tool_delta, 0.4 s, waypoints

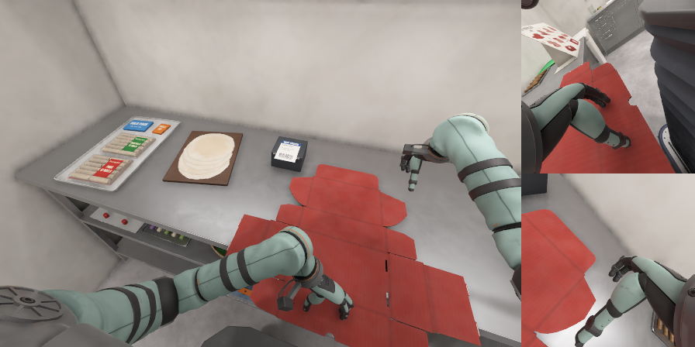R 411 451 431, -7 98 -18, 32 20 93, 81, tips 15 -26 96, 19 68 88, 4 71 94. L 134 568 126, -4 98 -21, -99 0 15, 67, tips 13 1 105, 18 -79 106, 4 -79 105. Base. Head 19 41. Camera 1441, -2 70 71, 100 2 0

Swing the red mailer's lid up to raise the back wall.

R498531544502499500500t499500500i500501500m500500500 L495499515500500500501t500500500i500500500m500499500 B500500500 E499500
